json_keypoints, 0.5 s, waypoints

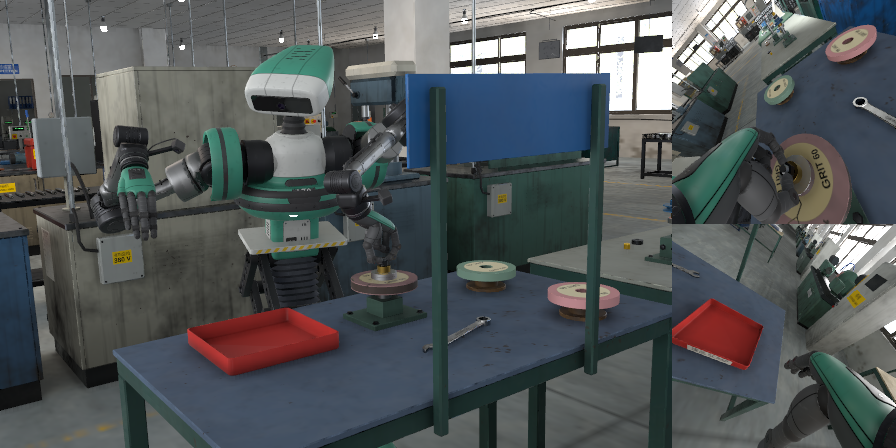R 373 -417 232, 0 1 -100, 100 1 0, 96, tips 15 -12 123, 21 106 124, 4 106 125, -13 107 122, -28 104 102. L 493 74 125, 0 -1 -100, 46 -89 0, 6, tips 20 -32 106, 20 -61 109, 6 -45 62, -10 -43 56, -22 -42 50. Base. Camera 1863 -479 475, -94 31 -17, 32 95 -4
{"right": {"points": [372.9, -418.5, 351.7, 315.4, -417.5, 231.5, 431.4, -416.6, 232.0], "thumb": [15.0, -12.0, 123.1], "index": [21.1, 105.6, 124.2], "middle": [3.9, 106.3, 125.3], "ring": [-12.5, 106.7, 121.6], "little": [-28.1, 104.4, 102.2]}, "left": {"points": [492.9, 75.2, 244.9, 498.6, 62.8, 125.0, 486.5, 86.1, 124.9], "thumb": [20.0, -31.7, 106.1], "index": [20.1, -60.7, 109.4], "middle": [6.3, -45.2, 62.3], "ring": [-10.2, -42.9, 56.1], "little": [-22.1, -41.9, 50.5]}, "base": [0.0, 0.0, 0.000]}

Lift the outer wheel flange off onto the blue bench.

{"right": {"points": [372.7, -418.9, 351.7, 315.2, -417.8, 231.4, 431.2, -417.0, 231.9]}, "left": {"points": [491.7, 74.5, 242.6, 492.3, 59.6, 122.5, 491.5, 90.1, 122.6], "thumb": [20.4, -28.5, 106.2], "index": [20.1, -63.0, 109.4], "middle": [6.3, -44.4, 62.9], "ring": [-10.7, -42.4, 55.8], "little": [-21.7, -42.0, 50.3]}, "base": [-0.1, 0.0, 0.000]}
